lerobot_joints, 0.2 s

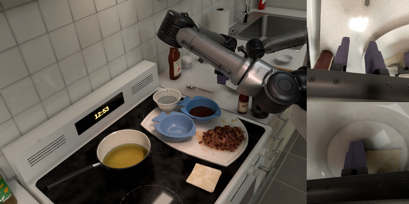R joints 90 -1 -108 75 -101 64 62, 568 117 935, 28 10 -95, 34 -94 0, 0. L joints -56 134 41 118 -78 60 114, 454 261 1003, 0 0 -100, 82 -57 0, 30. Torso joints 421. Base. Camera -595 606 1677, 81 -1 -58, -9 -99 -10
{"right_j1.pos": 90.4, "right_j2.pos": -1.3, "right_j3.pos": -107.7, "right_j4.pos": 75.5, "right_j5.pos": -101.1, "right_j6.pos": 64.1, "right_j7.pos": 61.9, "right_grip.pos": 0, "left_j1.pos": -55.8, "left_j2.pos": 134.1, "left_j3.pos": 40.8, "left_j4.pos": 118.2, "left_j5.pos": -78.4, "left_j6.pos": 59.5, "left_j7.pos": 114.1, "left_grip.pos": 32, "t1.pos": 421.4, "forward.pos": 0.0, "left.pos": 0.0, "turn_left.pos": 0.0}

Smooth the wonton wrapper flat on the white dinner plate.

{"right_j1.pos": 90.2, "right_j2.pos": -1.5, "right_j3.pos": -107.7, "right_j4.pos": 75.1, "right_j5.pos": -100.7, "right_j6.pos": 64.3, "right_j7.pos": 61.5, "right_grip.pos": 0, "left_j1.pos": -55.8, "left_j2.pos": 134.1, "left_j3.pos": 40.8, "left_j4.pos": 118.2, "left_j5.pos": -78.4, "left_j6.pos": 59.5, "left_j7.pos": 114.1, "left_grip.pos": 32, "t1.pos": 421.2, "forward.pos": 0.1, "left.pos": -0.1, "turn_left.pos": 0.0}
